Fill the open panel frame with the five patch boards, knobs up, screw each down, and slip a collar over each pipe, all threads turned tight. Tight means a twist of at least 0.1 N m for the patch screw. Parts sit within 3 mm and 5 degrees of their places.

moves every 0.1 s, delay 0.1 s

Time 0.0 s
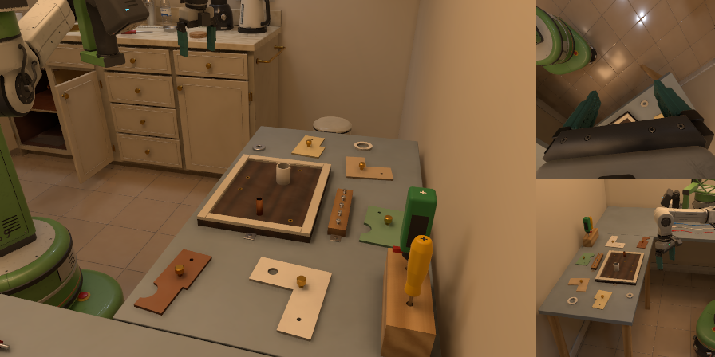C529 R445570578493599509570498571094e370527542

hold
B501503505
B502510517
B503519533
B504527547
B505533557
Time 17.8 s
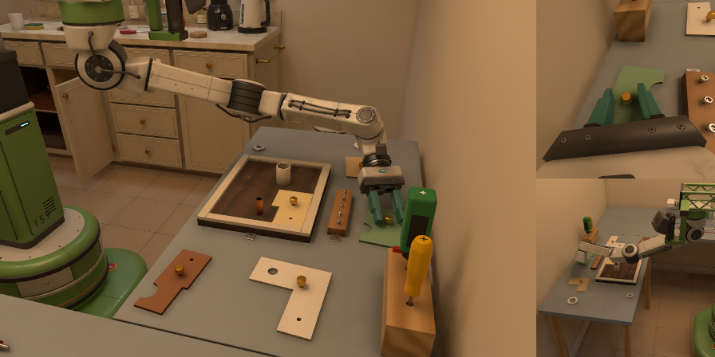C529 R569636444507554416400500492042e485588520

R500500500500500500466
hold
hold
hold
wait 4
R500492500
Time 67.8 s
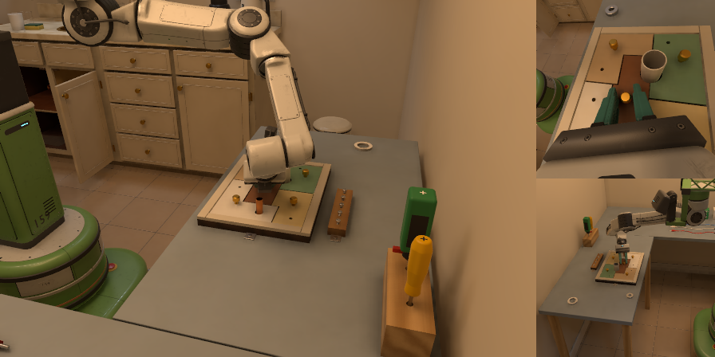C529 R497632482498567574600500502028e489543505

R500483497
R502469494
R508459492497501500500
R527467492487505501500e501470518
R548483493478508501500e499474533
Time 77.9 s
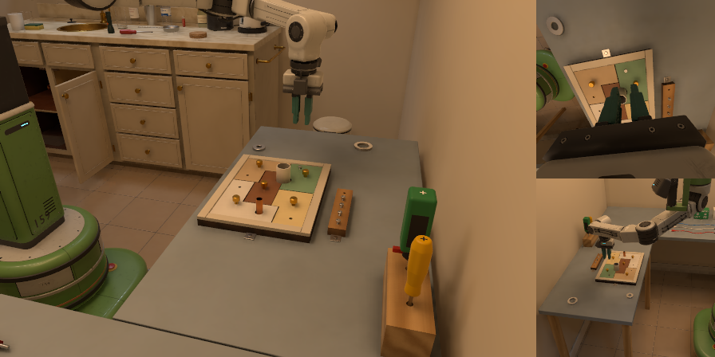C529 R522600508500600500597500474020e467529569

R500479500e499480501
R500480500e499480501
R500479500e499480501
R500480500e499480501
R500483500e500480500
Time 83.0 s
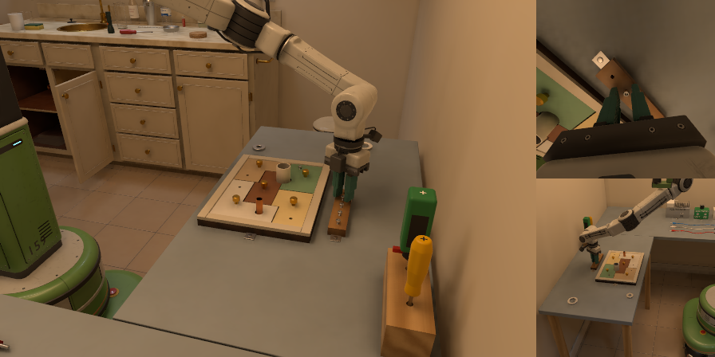C529 R546634467500600500570500429023e486539511

hold
hold
R500499500500500500477
hold
hold
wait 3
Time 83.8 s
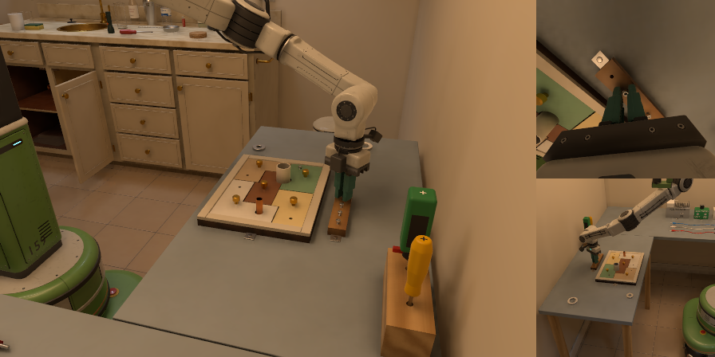C529 R546634467500600500570500429011e486539511

hold
hold
R499493500
R499483500
R497468502
R491456504e499476524
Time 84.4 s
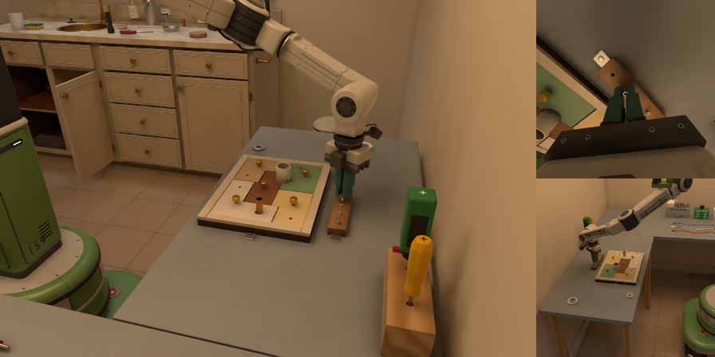C529 R545629467500600500570500429010e486535515

R478453511e492471536
R464459518e483474544
R452475525e472484548
R444491529e465493546
R441499530e462494543
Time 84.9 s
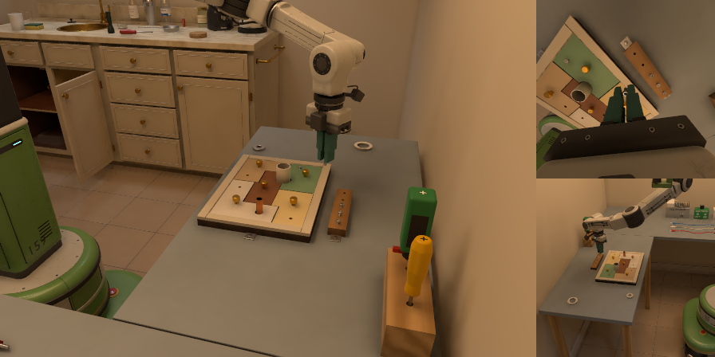C529 R528610476501600500570499429010e474524538

R441501530e459494540
R441501530e456494537
R441504529e455495533
R446517525e458503525
R454531520e464512516
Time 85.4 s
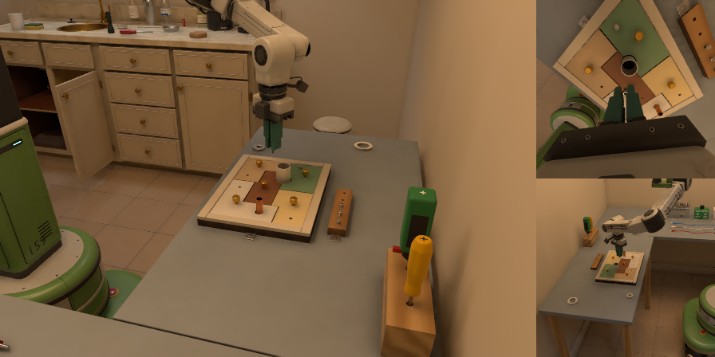C529 R496612492501600500570500429010e451522556

R470537512
R484536506
R494525502
R498512501
R500504500
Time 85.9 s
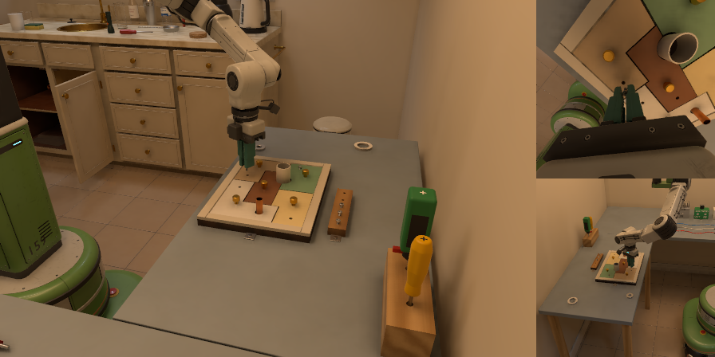C529 R485628497500600500570500429010e444530557

hold
hold
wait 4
R500501501
R500503503
R500505503
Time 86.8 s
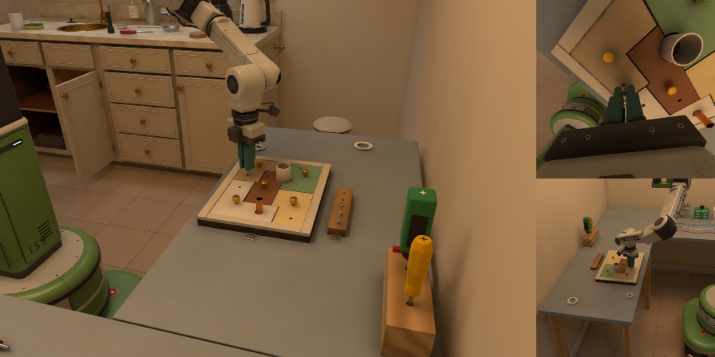C529 R485629497500600500570500429010e445530557

R500506502
R500506500
R500506500
R501507500
R500506500
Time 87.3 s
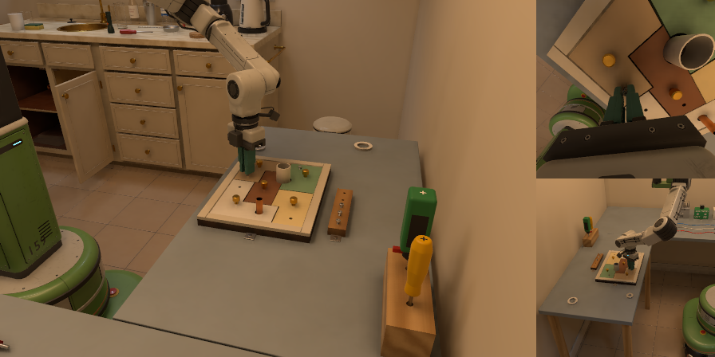C529 R485633498500600500570500429010e444532556

R500504500
R500503500
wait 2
R500500500500500500510
R500499500
hold
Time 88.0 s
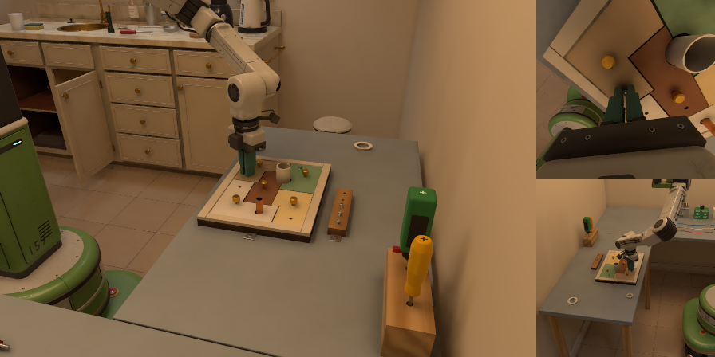C529 R485634498500600500570500429010e444533556

hold
hold
hold
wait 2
R499493500
R500483499500500500503
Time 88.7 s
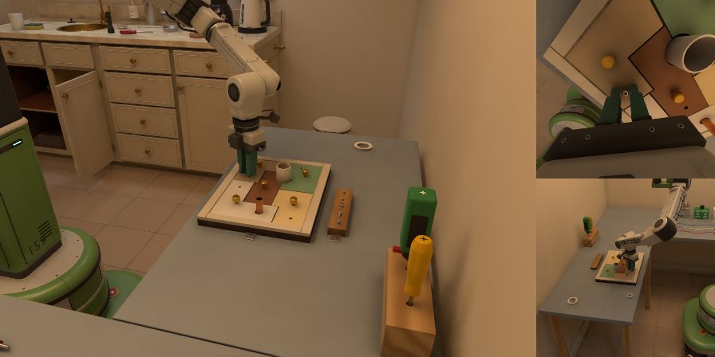C529 R485634498500600500570500429020e444532556

R504468497
R509457494499502500500
R521455486500506500500
R535461477500509501500
R546476468500512501500
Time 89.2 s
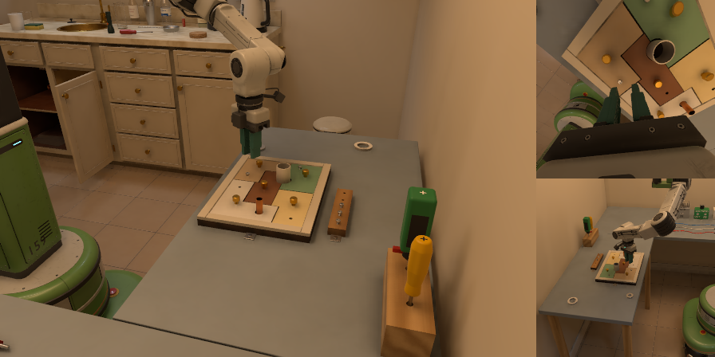C529 R490616495500600500568500426023e449523558

R551491465500513500500
R553499463500514500500
R554500463500514499500
R554500463500514499500e541501456
R553502464500514500500
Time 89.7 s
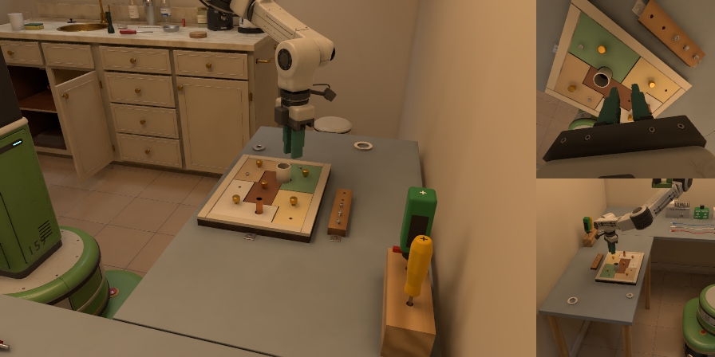C529 R520610474499600500545500411023e478522535

R550514467500513499500
R543528471499511499500
R530539480500508499500
R517544490500505499500e506524468
R507538497
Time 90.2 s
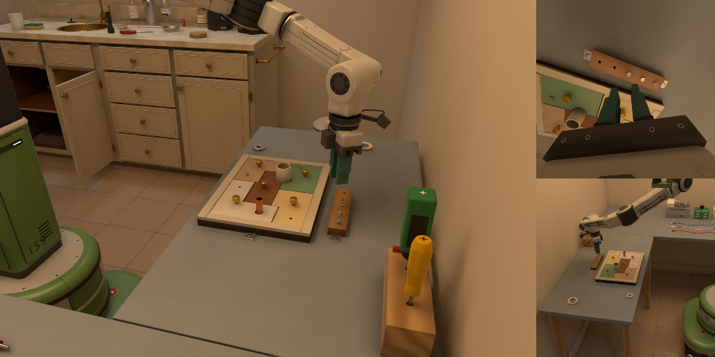C529 R541621460499600500528500404023e488530514

R502527501
R500516501
R500510501
hold
hold
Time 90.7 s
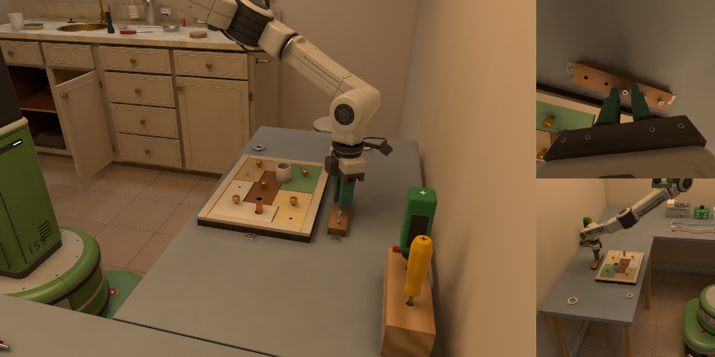C529 R543634458499600500526500403023e488538507

hold
hold
R500500500
hold
hold
hold
R500500500500500500477
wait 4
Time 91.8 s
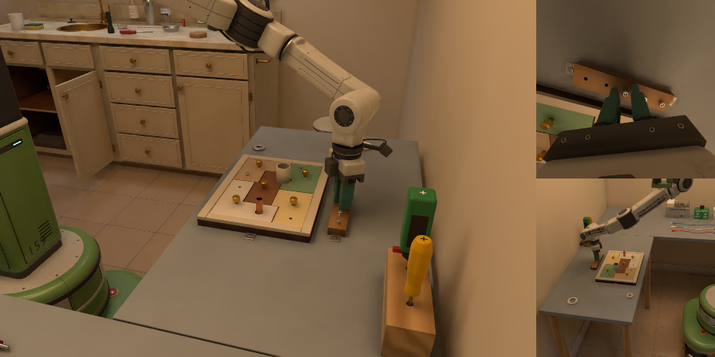C529 R543634459500600500526500403019e488538507

hold
hold
hold
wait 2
R499492500
R498483501
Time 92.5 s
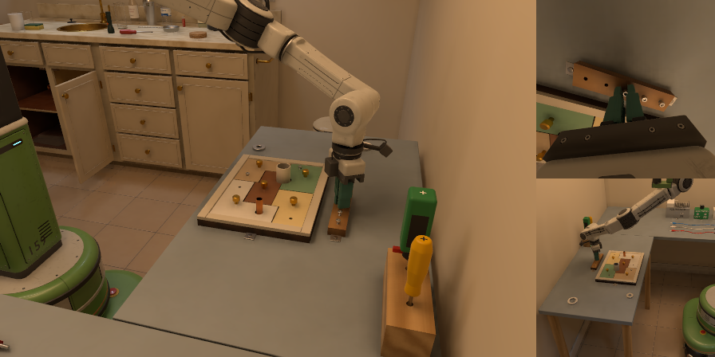C529 R543634459500600500526500403010e488538507

R492472504
R482466507e496478529
R463476514e488481539
R446491521e479489544
R439499523e473495544
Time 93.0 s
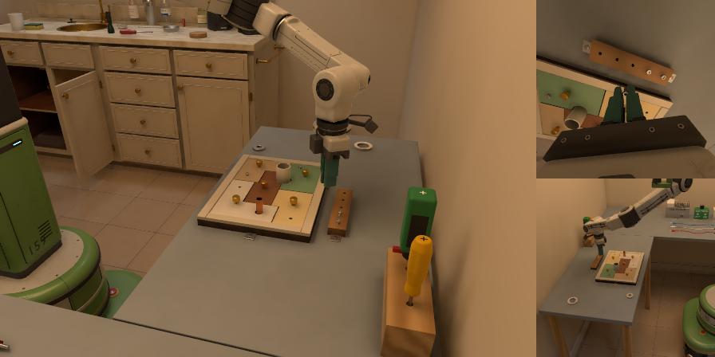C529 R528621465500600500526500403010e483529525

R438500523e471495541
R437501523
R438501523
R438501521
R440502519
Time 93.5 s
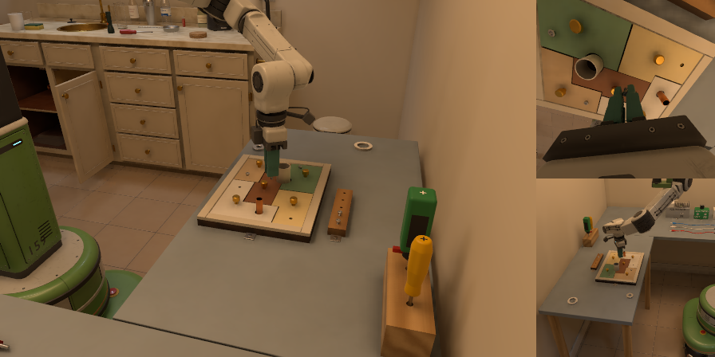C529 R495622477500600500526499403010e466526545

R453510515
R470519510
R485517504
R495510501
hold
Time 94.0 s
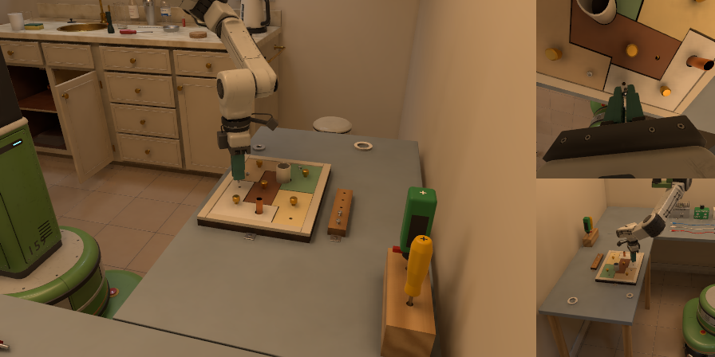C529 R480628481500600500526500403010e457529550

R500501500
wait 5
R501502501
R502504502
R502505502
R502506501
